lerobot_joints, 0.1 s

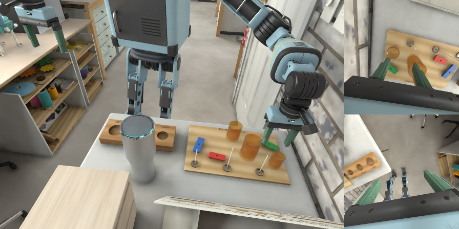R joints 97 38 -88 107 91 -92 70, 419 -155 329, 0 0 -100, 0 -100 0, 110. L joints 23 60 -12 69 61 -85 0, 374 629 127, 1 0 -100, 22 -98 0, 58. Torso joints 520. Base. Camera 915 471 620, -71 -26 -65, -35 94 2
{"right_j1.pos": 96.9, "right_j2.pos": 37.8, "right_j3.pos": -88.3, "right_j4.pos": 107.3, "right_j5.pos": 90.7, "right_j6.pos": -91.7, "right_j7.pos": 69.6, "right_grip.pos": 100, "left_j1.pos": 23.2, "left_j2.pos": 60.1, "left_j3.pos": -11.7, "left_j4.pos": 69.1, "left_j5.pos": 61.1, "left_j6.pos": -85.4, "left_j7.pos": 0.2, "left_grip.pos": 52, "t1.pos": 519.9, "forward.pos": 0.0, "left.pos": 0.0, "turn_left.pos": 0.0}

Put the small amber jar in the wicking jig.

{"right_j1.pos": 96.9, "right_j2.pos": 37.8, "right_j3.pos": -88.3, "right_j4.pos": 107.3, "right_j5.pos": 90.7, "right_j6.pos": -91.7, "right_j7.pos": 69.6, "right_grip.pos": 100, "left_j1.pos": 25.7, "left_j2.pos": 58.3, "left_j3.pos": -12.9, "left_j4.pos": 61.5, "left_j5.pos": 59.7, "left_j6.pos": -82.4, "left_j7.pos": -5.1, "left_grip.pos": 52, "t1.pos": 519.9, "forward.pos": -0.1, "left.pos": 0.2, "turn_left.pos": 0.0}
